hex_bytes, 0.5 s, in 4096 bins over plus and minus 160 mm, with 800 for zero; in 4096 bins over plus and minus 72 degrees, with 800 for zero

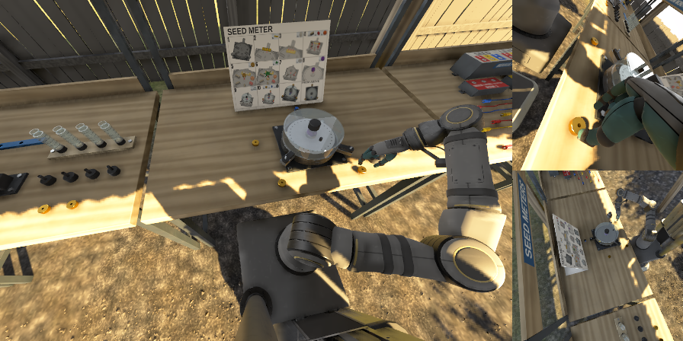R 372 467 317, -3 100 1, -98 -3 17, 23, tips 13 14 104, 13 64 105, 5 36 62. Base. Head -10 58. Camera 520, 0 85 53, 100 0 0

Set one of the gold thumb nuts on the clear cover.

7F57FD83B800800800AFE800800800800800800800800800800800800800800
